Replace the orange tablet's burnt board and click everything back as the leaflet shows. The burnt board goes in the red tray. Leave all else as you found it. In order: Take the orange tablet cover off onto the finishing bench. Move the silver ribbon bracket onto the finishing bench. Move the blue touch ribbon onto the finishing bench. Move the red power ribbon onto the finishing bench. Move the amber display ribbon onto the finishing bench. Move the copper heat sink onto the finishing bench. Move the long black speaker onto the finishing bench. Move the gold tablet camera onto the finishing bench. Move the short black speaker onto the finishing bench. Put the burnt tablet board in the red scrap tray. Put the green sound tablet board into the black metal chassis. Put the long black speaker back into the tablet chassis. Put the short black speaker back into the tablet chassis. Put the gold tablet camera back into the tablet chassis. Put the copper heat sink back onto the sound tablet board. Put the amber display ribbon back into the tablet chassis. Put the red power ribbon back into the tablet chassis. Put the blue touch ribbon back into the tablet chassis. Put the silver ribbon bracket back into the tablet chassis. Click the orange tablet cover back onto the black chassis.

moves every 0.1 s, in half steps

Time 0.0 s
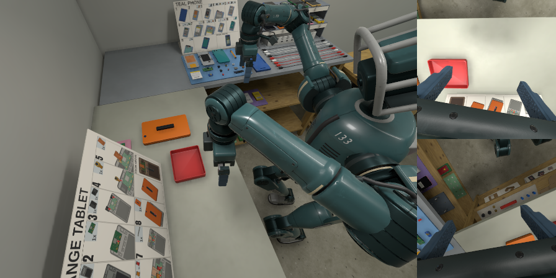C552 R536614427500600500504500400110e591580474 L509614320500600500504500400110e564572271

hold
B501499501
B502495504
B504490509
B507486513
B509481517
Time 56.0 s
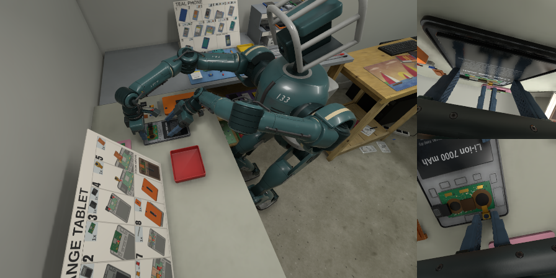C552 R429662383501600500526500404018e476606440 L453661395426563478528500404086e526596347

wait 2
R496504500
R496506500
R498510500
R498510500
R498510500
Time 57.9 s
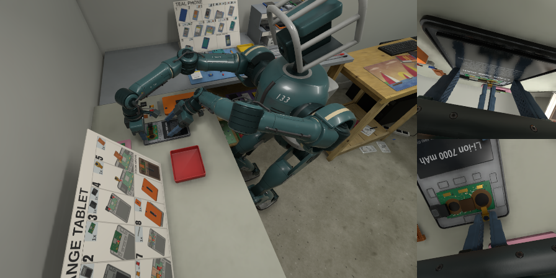C552 R429663383501600500526500404012e476607440 L453661395426563478528500404086e526595347

R498482500
R498484500
R498486504
R491488523
R482492546
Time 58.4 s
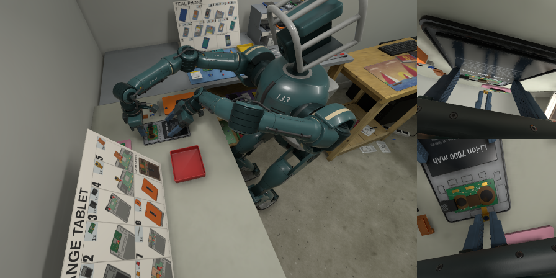C552 R428658386501600501526500404012e476605441 L453661395426563478528500404086e526596347

R475496574e493486558
R469498593
R468502603
R468512603
R466520601
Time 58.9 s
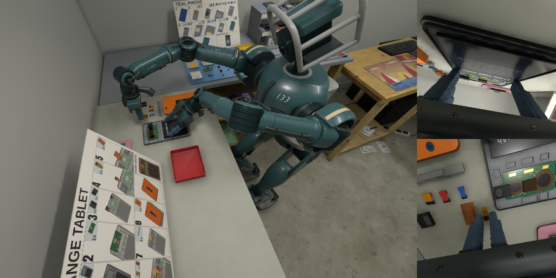C552 R420659411501600500526500404012e475603459 L453661395426563478527500404086e525595347

R468524597
R472526579
R479524558
R488520531
R495516511
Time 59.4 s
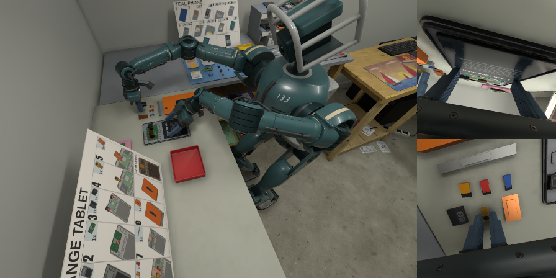C552 R415664426501600500526500404012e475607470 L453661395426563478528500404086e525595347

R498514500502500500500
R498512498
hold
R498506500
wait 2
R498506500500500498510
R498506500500500498508
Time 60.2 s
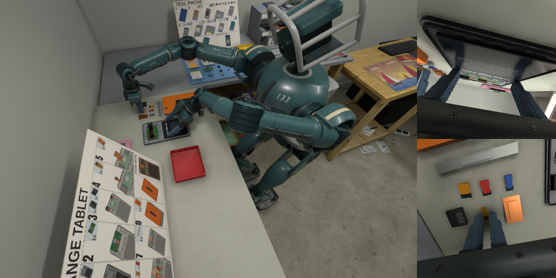C552 R415665426501600501526501404012e475607469 L453661395426563478528500404086e525595347

hold
hold
R498498500
R498490500
R503482490500500500513
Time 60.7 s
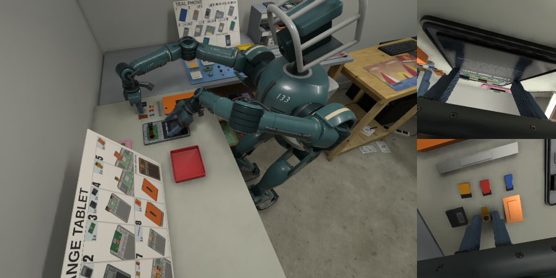C552 R415665426502600501526501404020e475607469 L452661395426563478528500404086e525595347

R513480475
R526480455
R538480438
R545486427e503478478
R546496421
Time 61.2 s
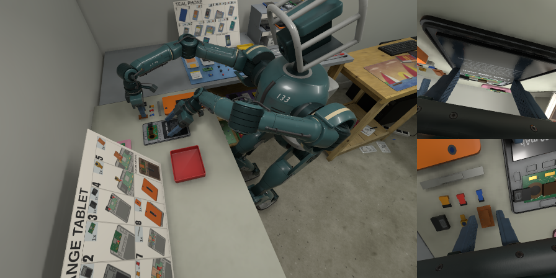C552 R423659414501600501526501404033e476603466 L452661395426563478528500404086e525595347

R541506428
R533514444
R520516466
R508518485
R500516496
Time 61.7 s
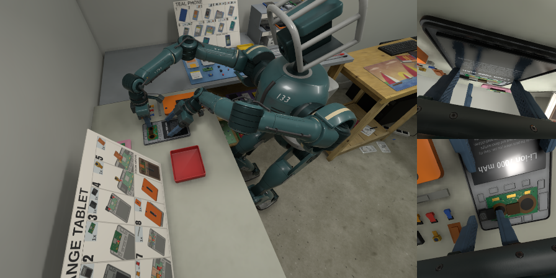C552 R431662401501600501526501404033e475603460 L453661395426563478528500404086e525595347

hold
hold
hold
R498502500498500500500
R498504500
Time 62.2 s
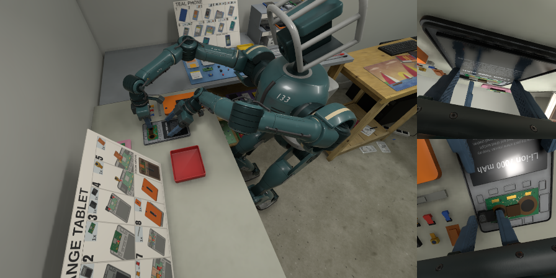C552 R431663401501600500526500404033e475603461 L453661395426563478528500404086e525595347

R498508500498500500500
R498512500
R498510500
R498508502
hold
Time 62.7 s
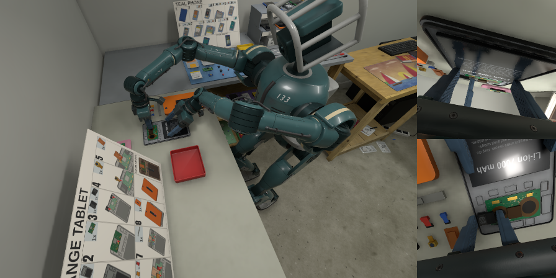C552 R431664402501600500526499404033e475604461 L453661395426563478528500404086e525595347

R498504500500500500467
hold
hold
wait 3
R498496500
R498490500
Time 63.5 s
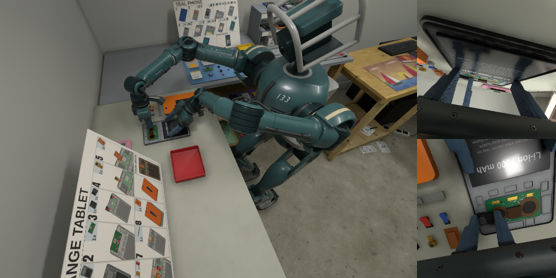C552 R431664401501600500526500404026e475604461 L452661395426563478528500404086e525595347

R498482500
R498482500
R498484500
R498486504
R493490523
